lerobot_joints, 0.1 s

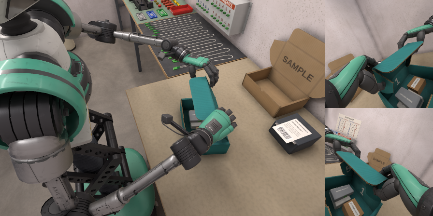R joints -10 23 12 126 57 -47 -12, 470 -217 175, 46 42 -79, 81 17 56, 25, tips 16 29 122, 21 70 125, 4 68 124, -12 68 121, -28 69 110. L joints 49 36 -60 97 83 -24 -12, 523 -48 174, 16 -60 -79, -57 59 -57, 38, tips 15 -21 124, 21 -73 125, 4 -73 126, -13 -74 122, -28 -76 109. Torso joints 342. Base. Camera 188 -517 693, 20 62 -76, 94 -34 -4
{"right_j1.pos": -9.9, "right_j2.pos": 23.2, "right_j3.pos": 12.0, "right_j4.pos": 126.2, "right_j5.pos": 56.9, "right_j6.pos": -47.3, "right_j7.pos": -11.7, "right_grip.pos": 26, "right_thumb_x.pos": 16.1, "right_thumb_y.pos": 29.3, "right_thumb_z.pos": 122.5, "right_index_x.pos": 20.7, "right_index_y.pos": 70.0, "right_index_z.pos": 125.0, "right_middle_x.pos": 4.3, "right_middle_y.pos": 67.7, "right_middle_z.pos": 124.1, "right_ring_x.pos": -12.3, "right_ring_y.pos": 67.7, "right_ring_z.pos": 121.3, "right_little_x.pos": -27.8, "right_little_y.pos": 69.2, "right_little_z.pos": 109.6, "left_j1.pos": 49.1, "left_j2.pos": 36.4, "left_j3.pos": -60.0, "left_j4.pos": 96.9, "left_j5.pos": 83.0, "left_j6.pos": -23.6, "left_j7.pos": -12.3, "left_grip.pos": 39, "left_thumb_x.pos": 14.6, "left_thumb_y.pos": -20.5, "left_thumb_z.pos": 124.1, "left_index_x.pos": 21.1, "left_index_y.pos": -73.1, "left_index_z.pos": 125.2, "left_middle_x.pos": 3.7, "left_middle_y.pos": -73.3, "left_middle_z.pos": 125.6, "left_ring_x.pos": -12.8, "left_ring_y.pos": -74.0, "left_ring_z.pos": 121.9, "left_little_x.pos": -27.5, "left_little_y.pos": -75.8, "left_little_z.pos": 109.3, "t1.pos": 342.0, "forward.pos": 0.0, "left.pos": 0.0, "turn_left.pos": 0.0}

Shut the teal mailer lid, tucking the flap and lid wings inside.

{"right_j1.pos": -16.2, "right_j2.pos": 22.8, "right_j3.pos": 13.0, "right_j4.pos": 124.5, "right_j5.pos": 71.7, "right_j6.pos": -38.8, "right_j7.pos": -29.1, "right_grip.pos": 22, "right_thumb_x.pos": 14.9, "right_thumb_y.pos": 29.2, "right_thumb_z.pos": 122.8, "right_index_x.pos": 20.6, "right_index_y.pos": 65.2, "right_index_z.pos": 123.7, "right_middle_x.pos": 4.3, "right_middle_y.pos": 65.5, "right_middle_z.pos": 124.2, "right_ring_x.pos": -12.4, "right_ring_y.pos": 64.3, "right_ring_z.pos": 121.3, "right_little_x.pos": -27.9, "right_little_y.pos": 66.3, "right_little_z.pos": 109.6, "left_j1.pos": 40.0, "left_j2.pos": 35.0, "left_j3.pos": -53.0, "left_j4.pos": 95.2, "left_j5.pos": 103.8, "left_j6.pos": -24.2, "left_j7.pos": -42.0, "left_grip.pos": 44, "left_thumb_x.pos": 15.5, "left_thumb_y.pos": -15.9, "left_thumb_z.pos": 124.3, "left_index_x.pos": 21.1, "left_index_y.pos": -74.7, "left_index_z.pos": 125.1, "left_middle_x.pos": 3.7, "left_middle_y.pos": -74.4, "left_middle_z.pos": 125.1, "left_ring_x.pos": -12.8, "left_ring_y.pos": -75.0, "left_ring_z.pos": 121.9, "left_little_x.pos": -27.5, "left_little_y.pos": -76.7, "left_little_z.pos": 109.3, "t1.pos": 341.0, "forward.pos": -0.2, "left.pos": -0.1, "turn_left.pos": 0.0}
